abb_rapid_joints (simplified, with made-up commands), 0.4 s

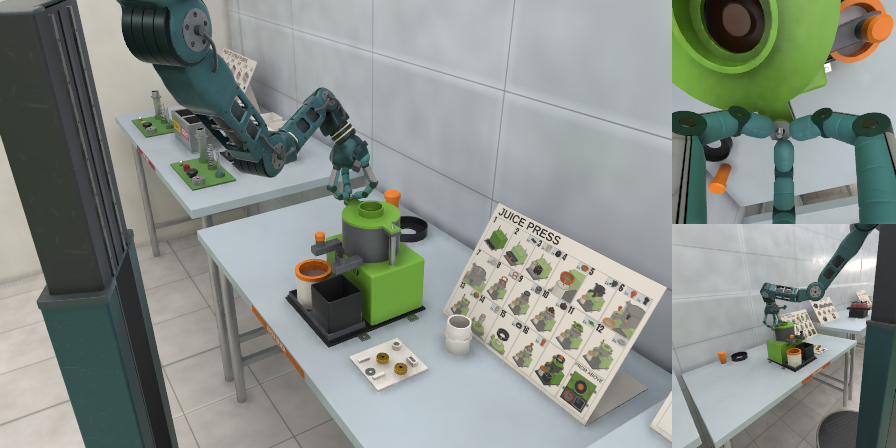R joints -56 32 72 -40 -96 -104, 404 360 251, 0 0 -100, -89 45 0, 16, tips 0 -20 136, 12 7 136, -13 7 136. Torso joints 811. Base. Camera 221 -926 860, 10 88 -46, 99 -13 -2
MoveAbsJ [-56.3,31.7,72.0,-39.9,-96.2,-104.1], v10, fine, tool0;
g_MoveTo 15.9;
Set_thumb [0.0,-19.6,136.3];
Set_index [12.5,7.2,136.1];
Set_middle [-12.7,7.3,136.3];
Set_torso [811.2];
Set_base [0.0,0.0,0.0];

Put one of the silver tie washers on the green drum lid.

MoveAbsJ [-56.3,31.6,71.2,-39.8,-95.5,-103.5], v20, fine, tool0;
g_MoveTo 12.1;
Set_thumb [0.0,-18.6,135.3];
Set_index [11.5,7.2,135.0];
Set_middle [-11.7,7.3,135.3];
Set_base [-0.1,0.0,0.0];
